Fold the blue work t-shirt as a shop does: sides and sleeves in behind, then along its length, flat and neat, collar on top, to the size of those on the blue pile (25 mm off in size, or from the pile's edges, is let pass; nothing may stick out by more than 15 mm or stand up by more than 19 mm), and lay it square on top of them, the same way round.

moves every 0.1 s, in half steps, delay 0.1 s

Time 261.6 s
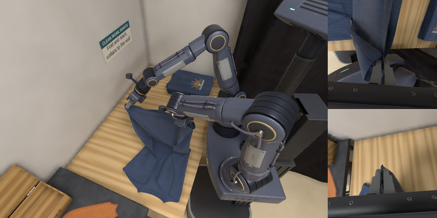C548 R442670413438579496530528591004e546587422 L520671386524590537529457585003e556581315

R526526574492500503500 L528526574502502494500
R525528566492500503500 L525530568502502494500
R522528556494500504500 L523530558502502494500
R518524548494500502500 L520526548502502496500e488512549
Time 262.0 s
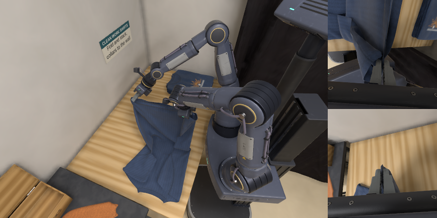C548 R447675428436577492530534589004e551588436 L526676402529588537529455585003e552583327

R517520539494500502500 L515522539502502496500e493510542
R515516533 L513518533
R510512525498500502500 L512514525502500498500
R507510517498500502500 L511510517
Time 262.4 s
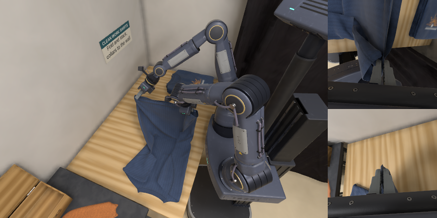C548 R450680437436576489530538588004e552590444 L529680411531587537528454584003e550585336

R505504508 L505504508
hold
hold
hold
hold
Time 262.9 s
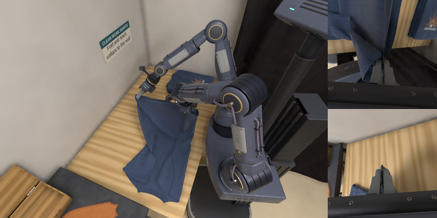C548 R451681439435575488529539587004e553591447 L529681413531587538528453584003e549586338

hold
R500500496 L502500496
R500500494 L502500494
R500498494
hold
L502498496
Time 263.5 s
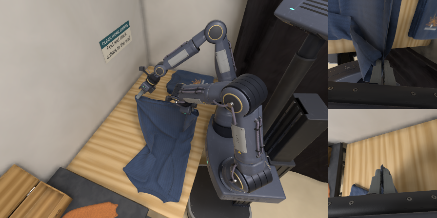C548 R451681438435575488529538588004e552591447 L529682412531587538528453584003e549586338

hold
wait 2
R504500502498500500500 L504502502
R506504506 L506504506
R507508515498500502500 L509508515
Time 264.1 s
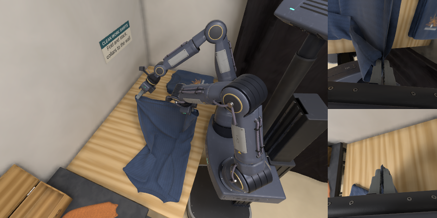C548 R451681439436576488530539587004e552591447 L529682412531587538528453584003e549586338

R509512519498500502500 L510512521502502498500
R510514525496500502500 L512516527
R512518529496500502500 L514520531
R515522535496500502500 L515524535
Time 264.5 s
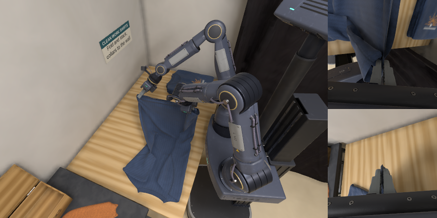C548 R453684443435575486529541586004e553593451 L531685418532587538528453583003e548588342

R517526537496500502500 L517526537502500498500
R517530541 L519530542
R517534543498500502500 L519534544502500498500
R516538545496500502500 L518538548502502498500
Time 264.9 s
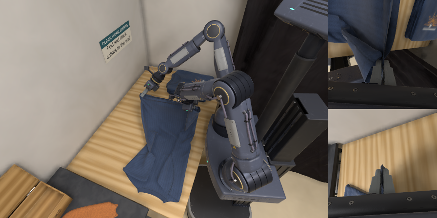C548 R456691452435574485529543585004e555597460 L534691426533586539528452583003e546591349

R518542548 L518542548502502496500
R518546548496500502500 L518546548
R518548546 L520548546
R519550544496500502500 L520550546502500498500e494542552
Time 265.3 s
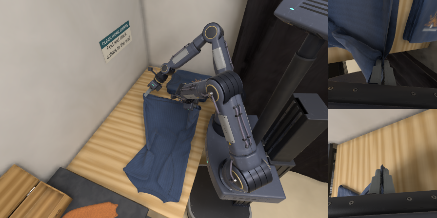C548 R459700462434573482528546584004e557605471 L537701437535585539528451582003e543598359

R517550541 L519552544502502496500e492544552
R517552543496502502500 L517554541
R517554539 L517554541502500498500
R515554537498500502500 L517552537502500498500
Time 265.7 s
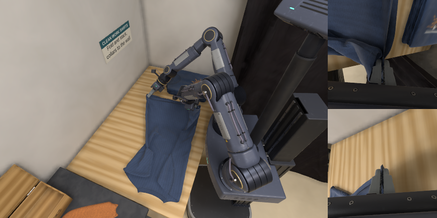C548 R462710470433572481528548583004e559615481 L540711445537584539528450582003e542607370

R513552535498500502500 L515552535502500498500
R513550533496500502500 L513550533502502498500
R514546527 L514548529
R512544527498500502500 L512544527502500498500
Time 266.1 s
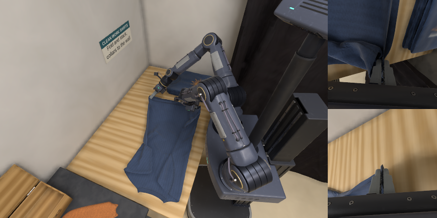C548 R465723479433571479528551582004e562627489 L544723454539583539528449581003e540617378

R510538523 L510538523
R509532519 L509534519500500498500
R507526515 L509526517
R505520510 L507520513
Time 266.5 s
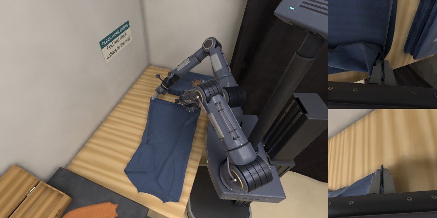C548 R466730484432570478527551581004e564635494 L545731459540583539527448581003e539625383

R505514508498500502500 L505514508502500500500
R504506504
hold
hold
